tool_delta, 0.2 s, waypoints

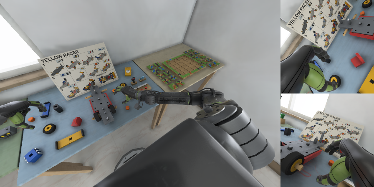R -138 511 372, -65 75 9, -61 -59 54, 68, tips 15 5 125, 23 88 125, 6 88 126, -10 40 66, -21 39 60. L -468 403 179, -1 100 1, 6 1 -100, 66, tips 15 -6 125, 24 -87 125, 7 -87 125, -10 -41 66, -21 -39 59. Base. Camera 584, 0 78 62, 100 0 0

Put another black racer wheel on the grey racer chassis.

R471523499516477490503t500499500i500502500m500502500r500500500l500500500 L500501500500500500501t499500500i500500500m499500500r500500500l501500500 B500500500
